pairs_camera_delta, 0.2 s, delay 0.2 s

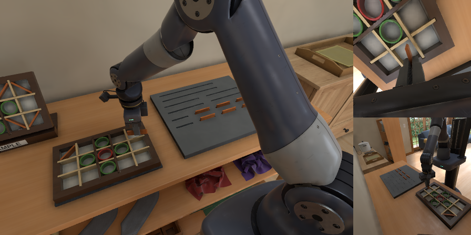R -137 45 714, 0 73 69, -13 -68 72, 5. Base. Camera 605, 0 -73 -68

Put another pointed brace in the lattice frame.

position x=-75 y=+42 z=-45 rotation rx=-0.4 ry=+6.9 rz=+6.4 grip=-5 | base forward=+0 left=+0 turn_left=+0.0
